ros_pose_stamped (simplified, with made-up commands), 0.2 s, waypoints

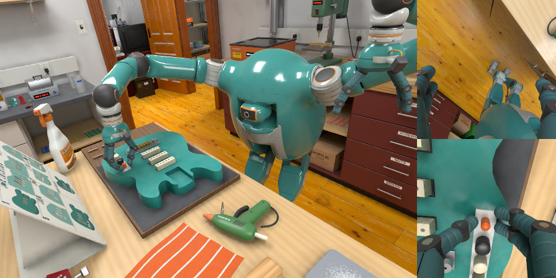R 594 -257 946, 6 3 -100, 100 -7 6, 20, tips 0 -20 146, 12 18 147, -12 18 147. L 287 380 1134, 0 1 -100, 50 -87 0, 126, tips 0 75 145, 12 -74 147, -12 -74 147. Base. Camera 959 438 1397, -67 -57 -48, -60 79 -11
right_pose: {position: {x: 0.5942, y: -0.2575, z: 0.9456}, orientation: {x: 0.731, y: 0.682, z: 0.031, w: 0.010}}
right_gripper: {position: 0.0202}
right_thumb: {thumb_x: 0.0000, thumb_y: -0.0196, thumb_z: 0.1455}
right_index: {index_x: 0.0115, index_y: 0.0180, index_z: 0.1466}
right_middle: {middle_x: -0.0115, middle_y: 0.0175, middle_z: 0.1466}
left_pose: {position: {x: 0.2871, y: 0.3797, z: 1.1336}, orientation: {x: -0.966, y: -0.258, z: -0.001, w: 0.003}}
left_gripper: {position: 0.1261}
left_thumb: {thumb_x: 0.0000, thumb_y: 0.0751, thumb_z: 0.1454}
left_index: {index_x: 0.0115, index_y: -0.0740, index_z: 0.1466}
left_middle: {middle_x: -0.0115, middle_y: -0.0740, middle_z: 0.1466}
base: {forward: 0.0000, left: 0.0000, turn_left: 0.000}

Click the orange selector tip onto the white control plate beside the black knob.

right_pose: {position: {x: 0.5935, y: -0.2568, z: 0.9454}, orientation: {x: 0.730, y: 0.683, z: 0.027, w: 0.008}}
right_gripper: {position: 0.0067}
right_thumb: {thumb_x: 0.0000, thumb_y: -0.0118, thumb_z: 0.1455}
right_index: {index_x: 0.0115, index_y: 0.0105, index_z: 0.1467}
right_middle: {middle_x: -0.0115, middle_y: 0.0101, middle_z: 0.1467}
left_pose: {position: {x: 0.2875, y: 0.3790, z: 1.1325}, orientation: {x: -0.966, y: -0.258, z: -0.001, w: -0.001}}
base: {forward: 0.0000, left: 0.0004, turn_left: 0.000}
